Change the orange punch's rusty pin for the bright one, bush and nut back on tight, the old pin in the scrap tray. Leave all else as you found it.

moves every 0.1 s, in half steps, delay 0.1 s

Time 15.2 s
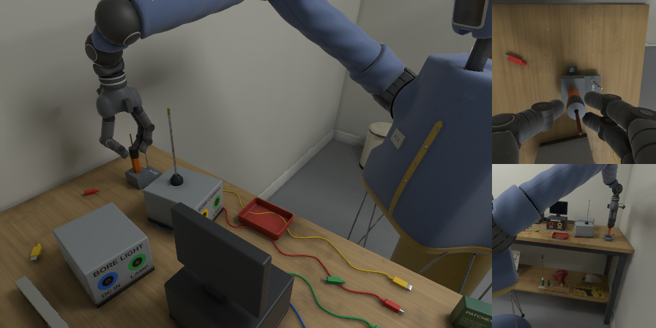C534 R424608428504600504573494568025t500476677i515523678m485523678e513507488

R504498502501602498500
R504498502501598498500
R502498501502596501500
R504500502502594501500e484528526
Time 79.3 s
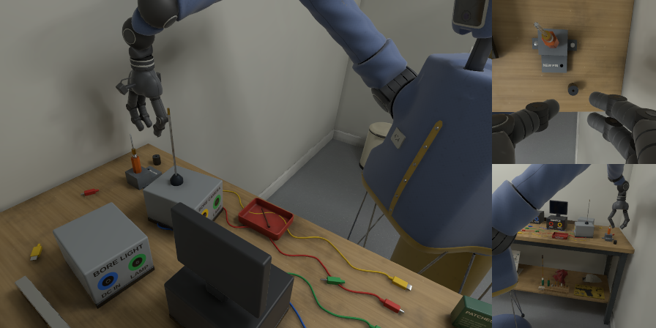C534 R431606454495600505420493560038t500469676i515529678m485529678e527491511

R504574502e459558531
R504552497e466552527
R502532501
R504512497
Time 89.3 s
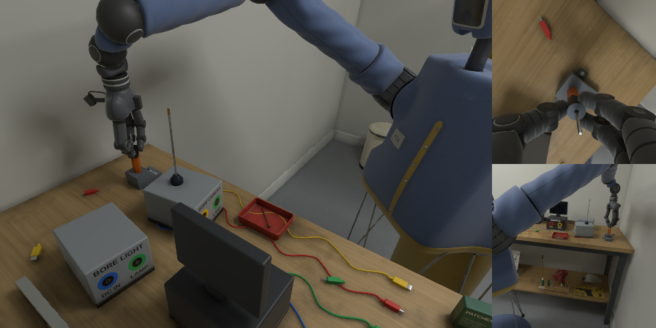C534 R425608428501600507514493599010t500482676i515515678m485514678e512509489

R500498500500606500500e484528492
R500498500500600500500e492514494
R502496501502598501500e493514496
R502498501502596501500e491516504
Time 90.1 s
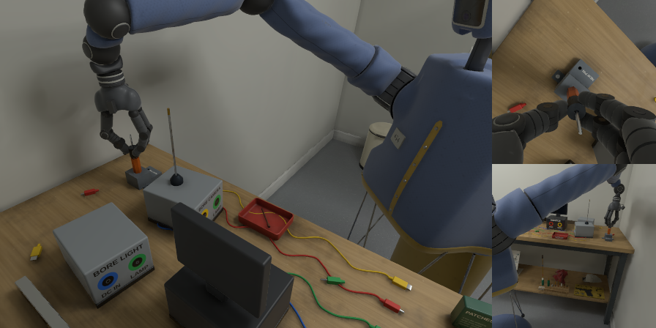C534 R424608429507600499599493493010t500482676i515514678m485514678e508516493

R504498500500592500500e491520531
R504498500500590500500
R505498498502588501500e493522530
R504498500500588500500
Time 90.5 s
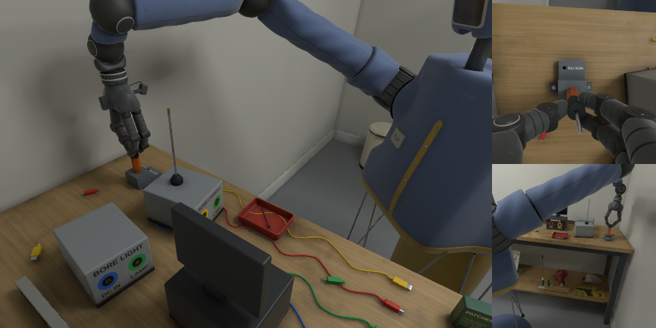C534 R424608429506600495572492431010t500482676i515514678m485514678e506519501

R505498498500588500500e494518529
R507498499500588500500
R505498498500588500500e495516522
R505498498500588500500
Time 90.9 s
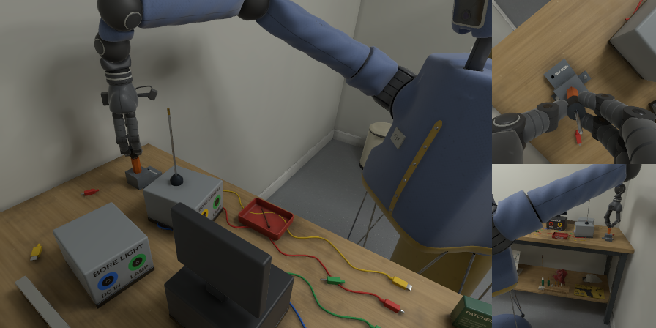C534 R425608430501600493515493401010t500482676i515514678m485514678e505522508

R506498496500590500500e498510512
R506498496500590500500e499506506
R506498496502590501500e500504500
R505498496500590500500e499502497
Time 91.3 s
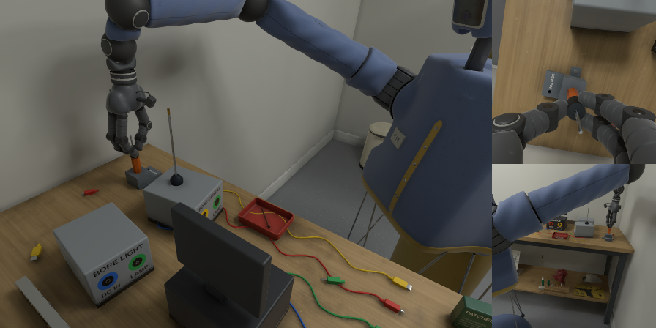C534 R425608430497600493450493414010t500482676i515514678m485514678e505523512

R505498496499592502500e497500492
R505498496501592503500e500496487
R505498496500592500500e500494478
R503498495500592500500e500492473
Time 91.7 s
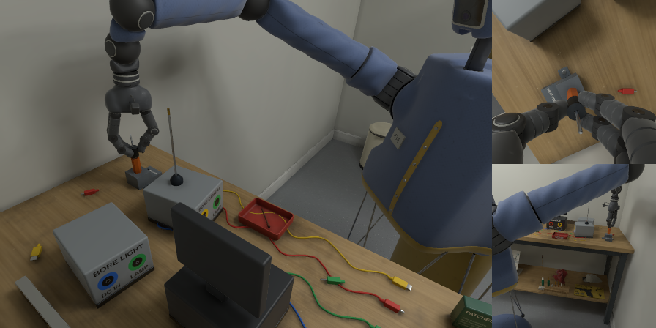C534 R425608429493600497406492465010t500482676i515514678m485514678e506521511

R503498495500586500500e500492473
R502498496500552500500
hold
hold
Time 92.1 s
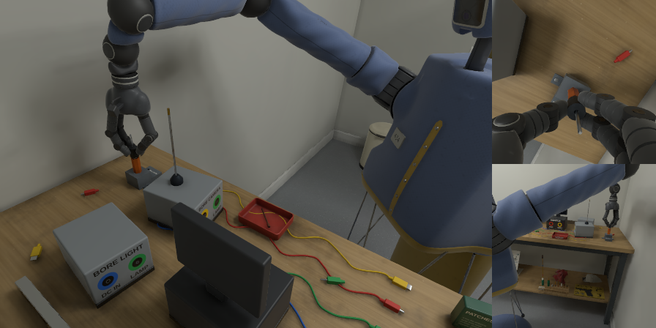C534 R425608429493600501403493521010t500482676i515514678m485514678e507519506

Ri500492497
R504498497t500506498i500496499m500495498
Rt500499500i500501500m500501500
Rt500498500i500501500m500502500
Rt500497500i500503500m500502500
Rt500497500m500502500
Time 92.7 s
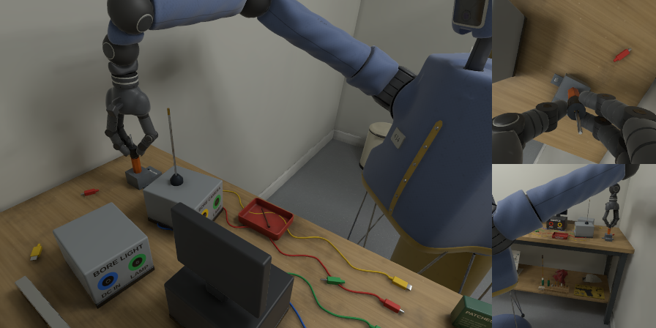C534 R426608429493600501403493522013t500481676i515516678m485516678e507519506

Rt500498500
Rt500501500m500501500
hold
R503496499500476500500t500498500i500505500m500506500e507488495
R502496501501436498500
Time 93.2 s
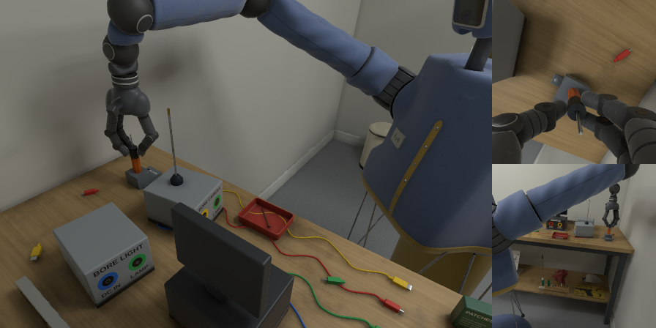C534 R426608429493600501402493519016t500480676i515518678m485518679e507519506

R502492501501410498500t500496500e510480498
R501496503501404498500m500501500e509482500
R501496503500402500500
R502500501498402499500e508488497
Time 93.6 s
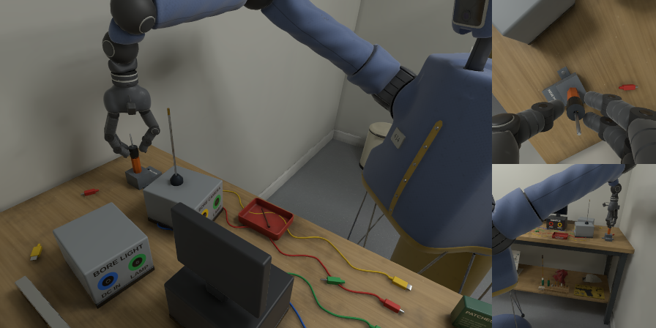C534 R425607429494600498411494455025t500476676i515523678m485523679e510514507

R499498502498402499500
R500496500500402500500
R500496500500402500500e508480475
R498496499500402500500
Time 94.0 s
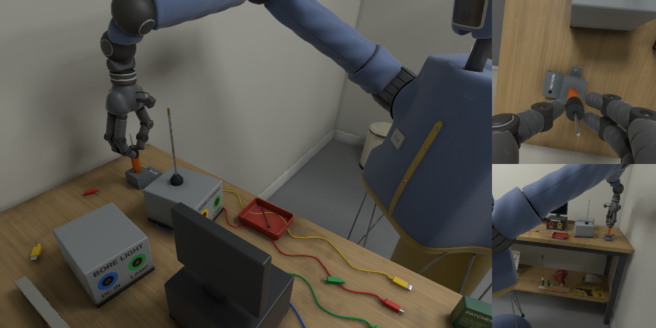C534 R425608429498600494464494407025t500475676i515523678m485523679e512510506

R498496499500402500500
R498498499500398500500e512476455
R499496497500396500500
R500496496500396500500
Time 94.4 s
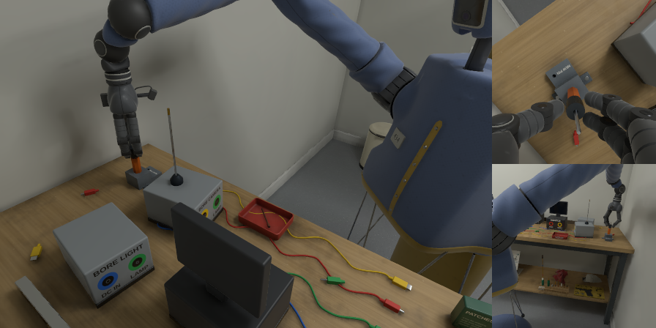C534 R424608430503600494538494408025t500475676i515523678m485523679e516503499

R500498496500398500500
R501496498500406500500e519478447
R501496498499412502500e513486457
R502496496499414502500e500502469
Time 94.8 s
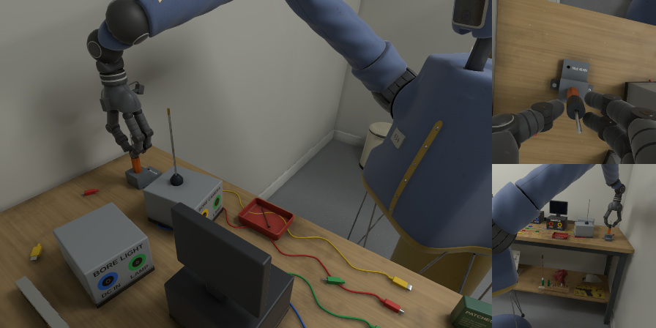C534 R424608429506600497590494457025t500475676i515523678m485523679e520497488

R502498496500412500500e492514476
R503498495500412500500e491514478
R503498495500412500500e493510478
R505496496500412500500e495508479
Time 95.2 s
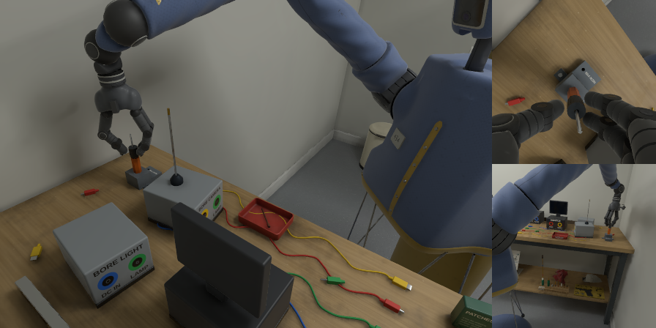C534 R424608429506600501597494522025t500475676i515523678m485523679e521497483

R505496496500410500500e496506482
R505498496500408500500e497506485
R505498496502406501500e499502488
R506498496500402500500e501500494
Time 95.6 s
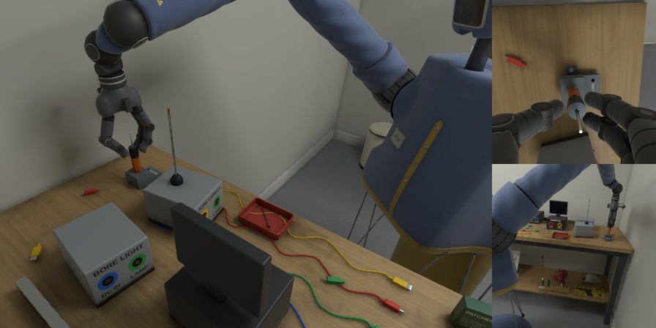C534 R424608428504600504561494579025t500475676i515523678m485523679e521497480

R505496498500400500500e504496497
R504496500500398500500e504496502
R505496498500398500500e504494506
R507498499500398500500t500501500i500498499m500498499e503494511
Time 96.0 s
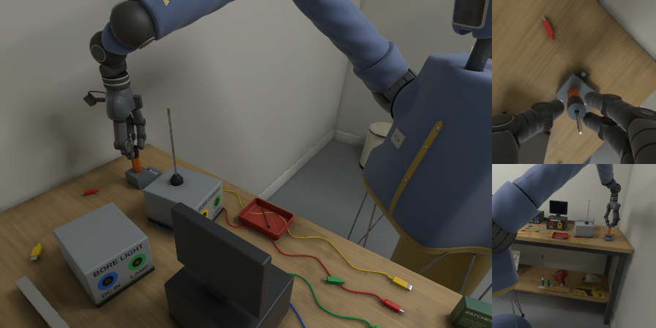C534 R425608428499600506490494599025t500475676i515523678m485523679e523494480

R506496501500400500500t500505499i500495499m500495499e503496513
R504496500500408500500t500504500i500495500m500494500e500498513
R503496499500444500500t500504500
Rt500503500i500496500m500495500
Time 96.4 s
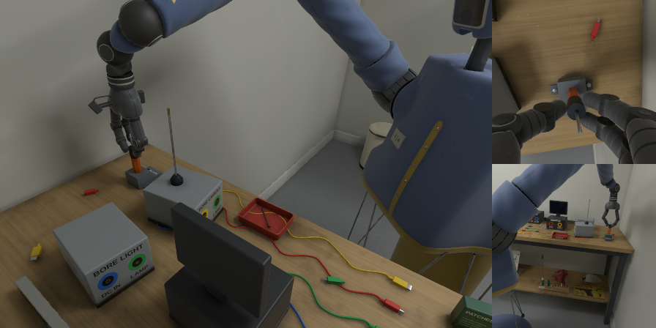C534 R425607428495600504429494570017t500479676i515519678m485519678e525492484

R504498497500498500500t500504501i500495500m500499500
Rt500499500i500499500
Rt500504498i500497498m500495498
Rt500509496i500494497m500491497
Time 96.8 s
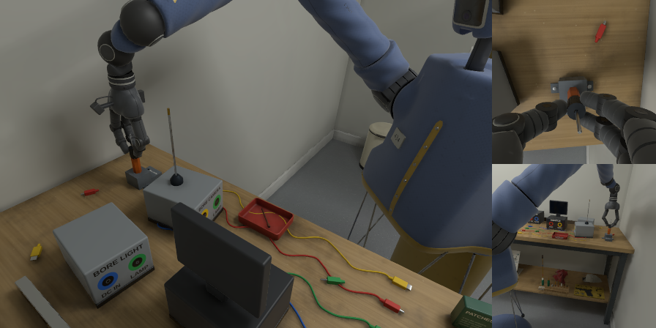C534 R425607428495600504427494568015t500480677i515517678m485518679e525491484

hold
R501496498500512500500i500494498m500494498
R502496496500554500500m500494498
R500496496500596500500
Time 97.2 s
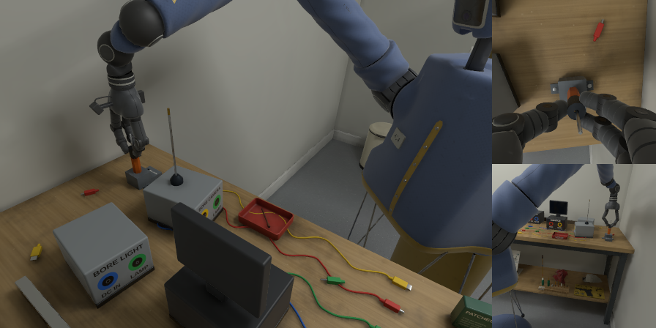C534 R425608428496600504433494574012t500482676i515516677m485515678e525492484

R498498495500614500500t500508497i500493498m500493498
R498498495502616501500t500509496i500492497m500492497
R499498497502618501500t500511496i500491497m500491497
R499496497502616501500
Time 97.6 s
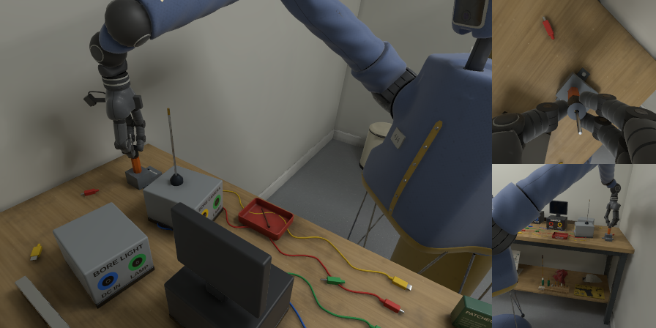C534 R425608428501600506511494599011t500482676i515516677m485515678e519499485

R498496499500614500500
R500496500500612500500
R500498500502608501500
R502498501502604501500
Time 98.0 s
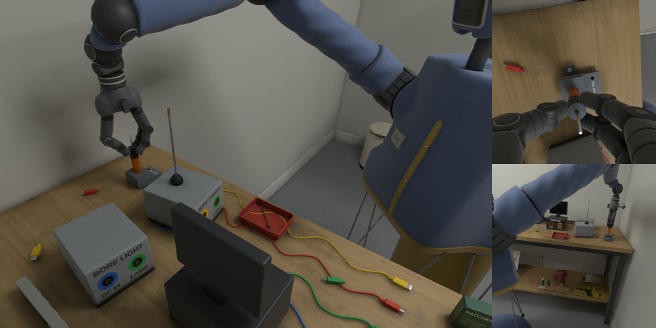C534 R424608428505600503583494556011t500483676i515516677m485515678e512509489

R502496501500598500500
R502496501500596500500
R504498502500594500500e485526520
R504498500502592501500
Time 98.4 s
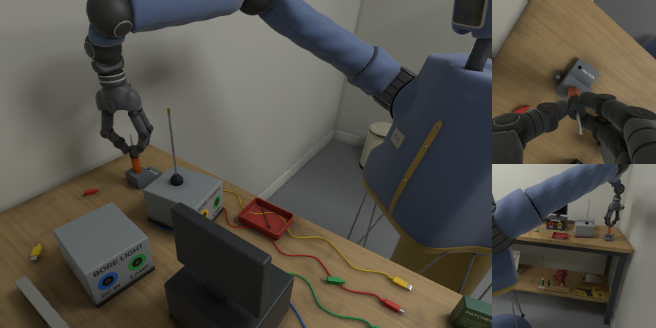C534 R424608429506600499599494486010t500483676i515516677m485515678e508516495

R504496500502592501500e492518520
R504498500500590500500e493516521
R504498500500590500500
R506496501500590500500e493518526
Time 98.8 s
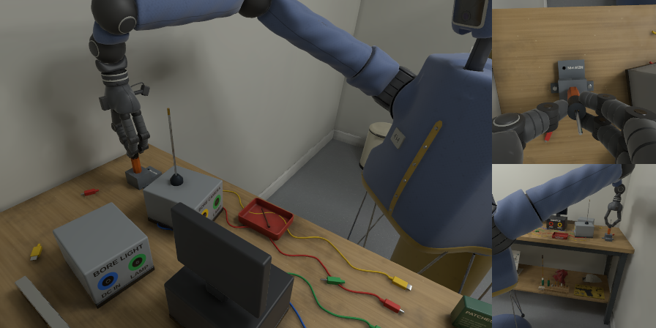C534 R424608429504600496567494426010t500482676i515516677m485515678e507518501

R506498501499590502500e495512527
R507496499499590502500
R507496499500592500500e494516515
R505498498500592500500e495510509
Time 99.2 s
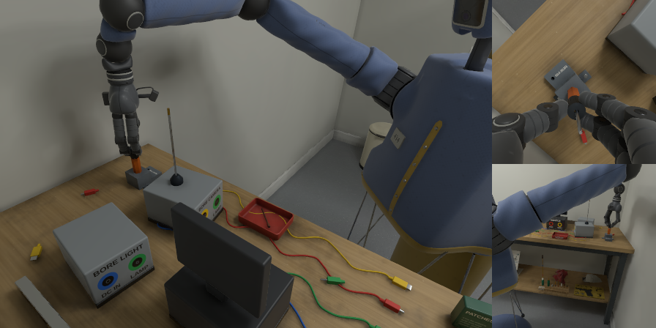C534 R425608430500600494506494400010t500482676i515516677m485515678e506521508

R506496496500590500500e496508507
R506496496500590500500e497508505
R506498496500592500500e498506499
R505498496499590502500e498502495
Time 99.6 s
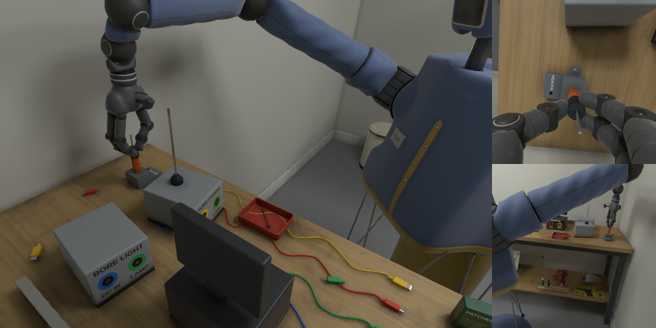C534 R425608430497600495442494419010t500482676i515516677m485515678e506522510

R505496496499592502500e498500490
R505496496500592500500e498498486
R505498496500594500500e499496479
R503498495500594500500e501494476
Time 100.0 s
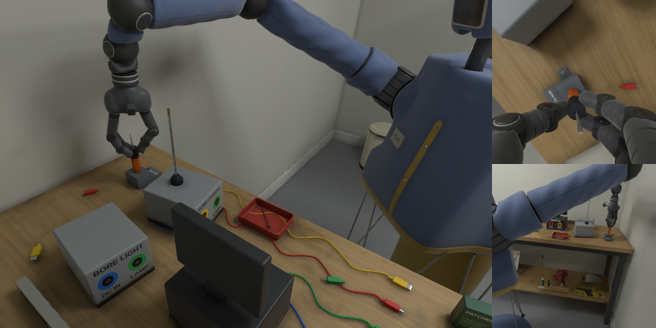C534 R425608429494600498403494475010t500482676i515516677m485515678e506521509

R503496495502582501500e500496473
R503496495502548501500
hold
Rt500509497i500493498m500493498
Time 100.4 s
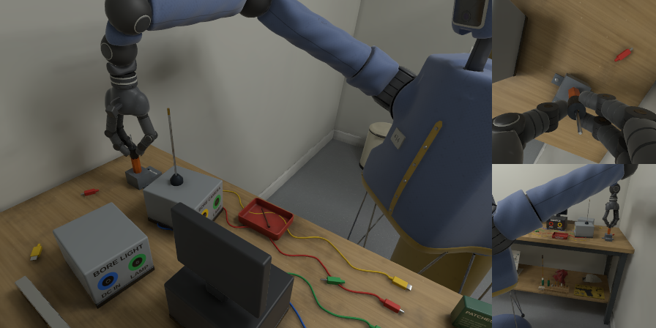C534 R426608429494600502403494522010t500483676i515516677m485515678e507519505

Rt500507497i500495498m500495498
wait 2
Rt500503499i500497499m500497499
Rt500499500i500501500m500500501
Rt500498500i500502500m500502500
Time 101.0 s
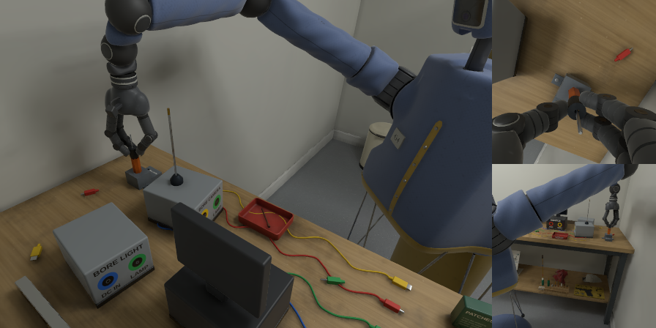C534 R426608429494600502403494522012t500482676i515516678m485515678e507519505

Rt500498500i500503500m500502500
R503498499
Rt500499500m500501500
R503498499500470500500t500497500i500503500m500506500e507486499
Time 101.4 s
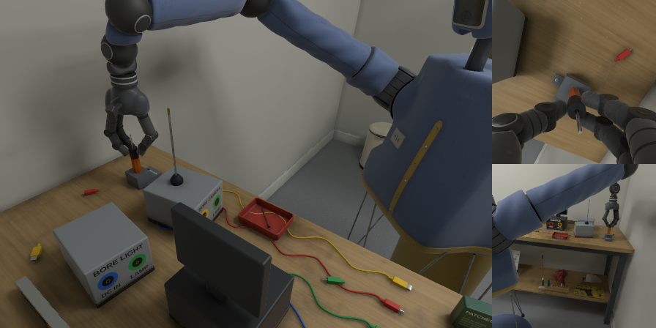C534 R426608429494600502403494522016t500480676i515519678m485518678e507519505

R502496501500428500500t500496500i500503500
R502494501500406500500i500503500e512480506
R501498503498402499500
R501498503498400499500e511484501
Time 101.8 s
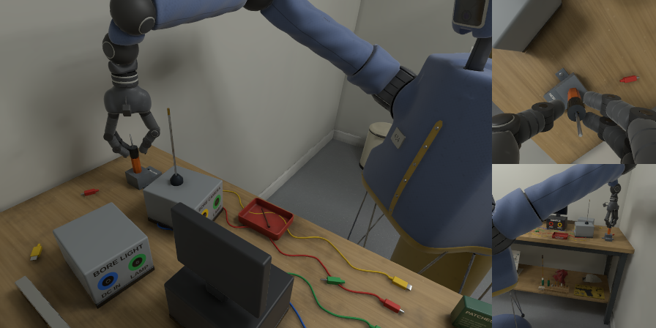C534 R425608429494600499405494470024t500476676i515522678m485523678e509514506

R501498503500400500500
R500496500500402500500
R500496500500404500500e509482482
R498498499500404500500
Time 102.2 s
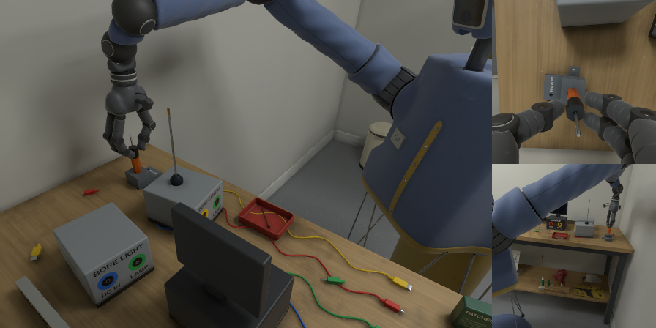C534 R425608429497600495451494413025t500476676i515523678m485523678e512510506

R498494499500400500500e512476468
R500496500500400500500
R501496498500400500500
R499498497500396500500e514478446
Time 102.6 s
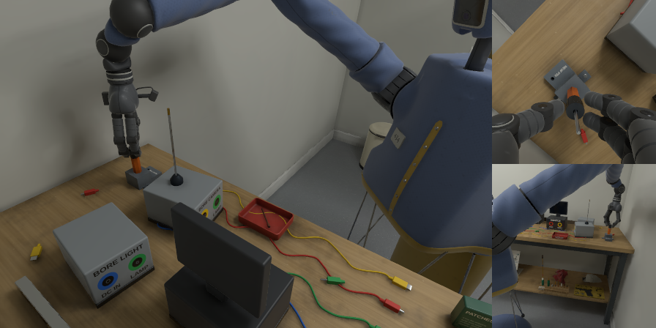C534 R425608430501600494523494403025t500476676i515523678m485523678e515504500

R497498496500394500500
R500496496500400500500
R502496496500408500500
R501496498500414500500e504496462
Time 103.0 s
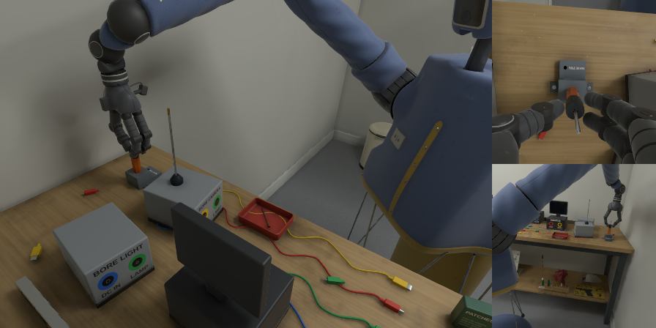C534 R424608429505600497584494446025t500476676i515523678m485523678e520498490

R502496496500414500500e494508472
R500498496500414500500e491514478
R503498495500414500500e493512478
R505498496500410500500e495510479
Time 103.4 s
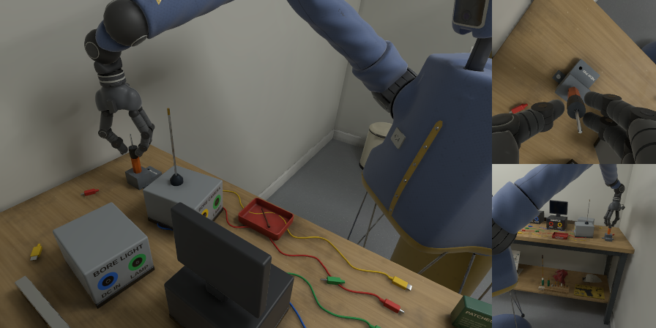C534 R424608429506600500599494509025t500476676i515523678m485523678e521497484

R505496496500410500500e497508480
R505498496500408500500e498506483
R505498496500408500500e498504486
R505498496500406500500e500502491
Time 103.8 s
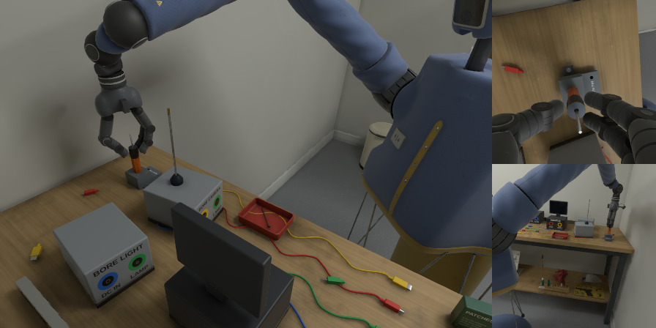C534 R424608428505600504571494570025t500476676i515523678m485523678e521497481

R504496497500404500500e503498495
R505496498500400500500e503496499
R507496499500400500500e504496505
R507496499500398500500m500499499e504494509
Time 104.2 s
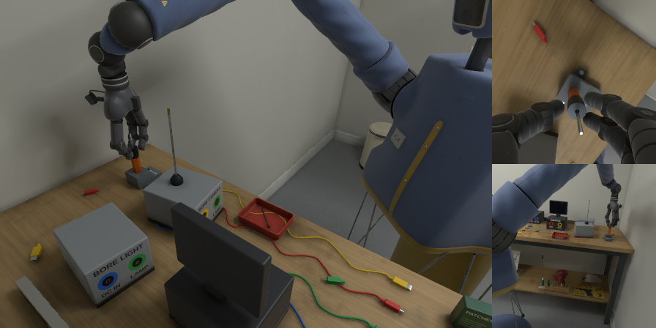C534 R425608428501600506505494600025t500476676i515523678m485523678e523495480

R505496498500398500500t500501500i500499500m500498499e503494511
R504498500500398500500t500505499i500496499m500495499e503496513
R504498500500414500500t500504500i500496500m500496500e501500512
R503496499500454500500t500504501i500496501
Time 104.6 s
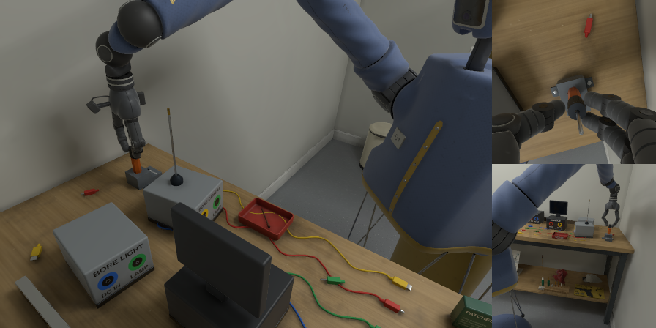C534 R425608428496600505436494576020t500478676i515521677m485520677e525492483

R504496497500486500500t500503501i500497501m500497501
Rt500504500i500496500m500496500
Rt500501500i500499500m500500501
Rt500506498i500495498m500497498
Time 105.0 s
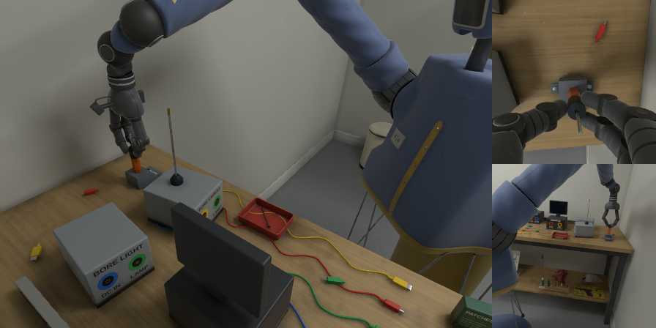C534 R425608428495600504426494567015t500481677i515518679m485518678e525491484

Rt500511496i500492497m500493497
Rt500514494i500489496m500490496
R501496498500518500500
R502496496500564500500i500488496m500490497
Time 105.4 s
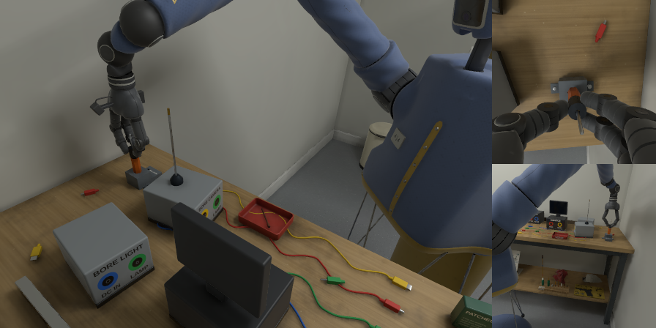C534 R425608428496600504428494569012t500483676i515517678m485517677e525491484

R500498496499602502500
R497498496501616503500i500489496
R499498497502618501500
R499498497500618500500
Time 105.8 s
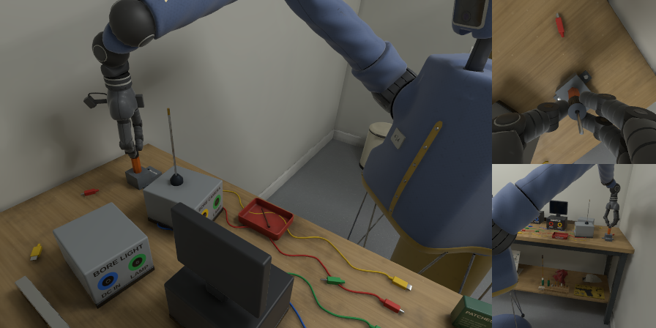C534 R425608428499600506493494600011t500483676i515516678m485516677e520498486

R499498497500616500500
R500496500500614500500
R500496500500612500500
R500498500500608500500
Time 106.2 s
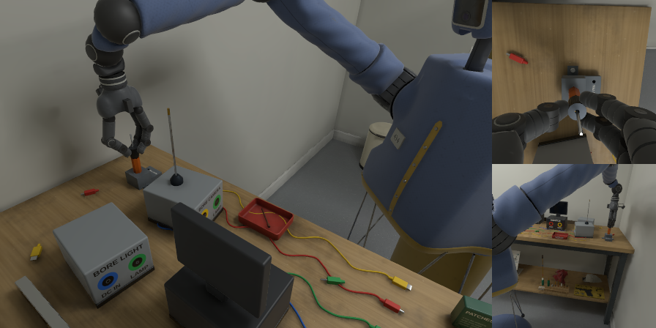C534 R424608428504600503572495569011t500483676i515516678m485516678e513507488

R502496501502602501500
R502496501501598498500
R502498501500594500500
R504498502500592500500e487522520
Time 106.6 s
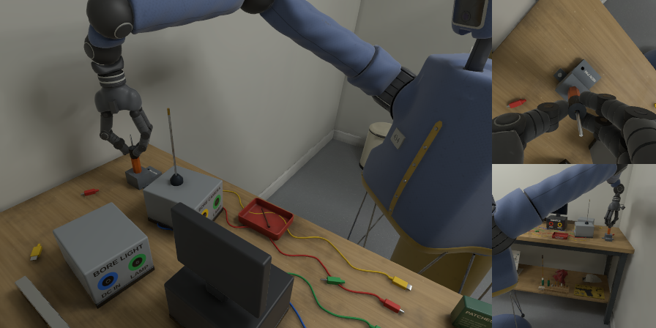C534 R424608429506600500600494500011t500483676i515516678m485516678e508515494

R504496502500592500500
R504496500500592500500e491518522
R506498501500590500500
R506498501502592501500e493516521
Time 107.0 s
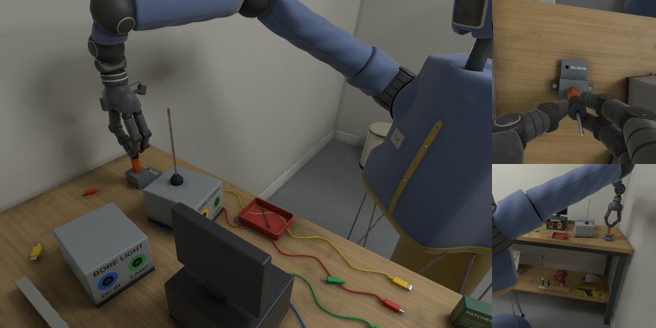C534 R424608429504600496577494437011t500483676i515516678m485516678e507518500

R504498500500592500500
R505496498500590500500e494516520
R504498500500590500500e498512521
R508498497499590502500
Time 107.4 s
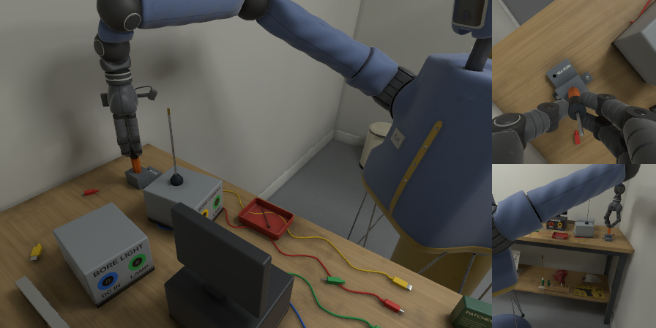C534 R424608430501600494520494402011t500483676i515516678m485516678e506521506

R508496497500592500500e495512513
R505496498500590500500e498506504
R505498496500590500500e497506501
R506496496500592500500e498506499
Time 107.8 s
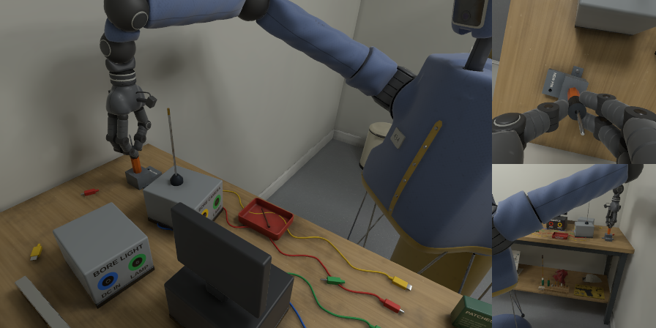C534 R425608430497600495454494412011t500483676i515516678m485516678e506522510

R506496496500590500500e498502495
R505498496499592502500e498498490
R503498495501594503500e499496484
R505496496502594501500e500496478
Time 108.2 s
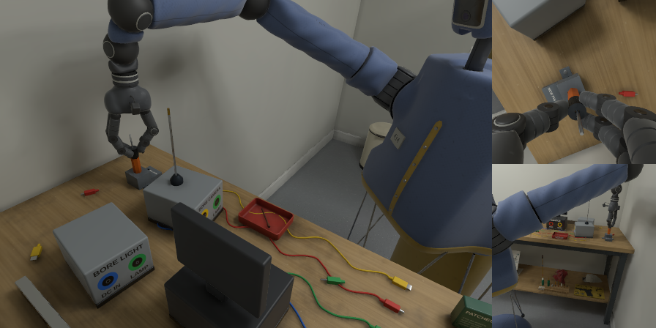C534 R425608429494600497408494462011t500483676i515516678m485516678e506521510

R503496495500594500500e499496475
R503496495500574500500e501496480
R502496496500538500500
hold
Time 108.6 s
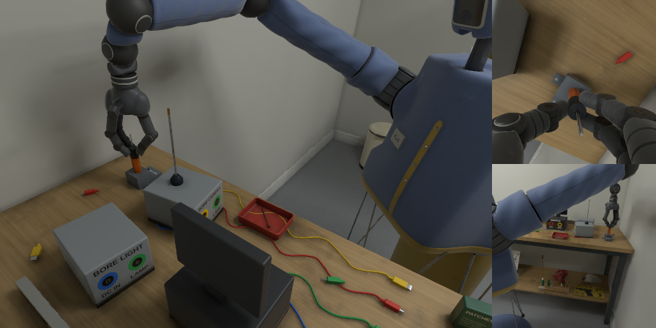C534 R426608429494600501402494520011t500483676i515516678m485516678e507519506

hold
Rt500509496i500492497m500493497
Rt500504499i500497499m500497499
Rt500499500i500501500m500501500
Rt500498500i500502500m500502500
Rt500498500i500502500m500502500
